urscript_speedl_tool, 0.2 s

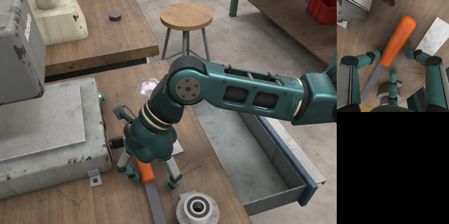R -46 508 331, 0 100 0, 96 0 28, 65, tips 0 -42 153, 35 20 153, -35 20 153. Camera 530, -2 71 71, 100 3 0

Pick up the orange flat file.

speedl(in_tool([-0.001, -0.001, 0.026, -0.01, -0.01, 0.00]), a=5)
rq_move(142)
set_thumb([0.000, 0.000, 0.000])
set_index([0.000, 0.000, 0.000])
set_middle([0.000, 0.000, 0.000])
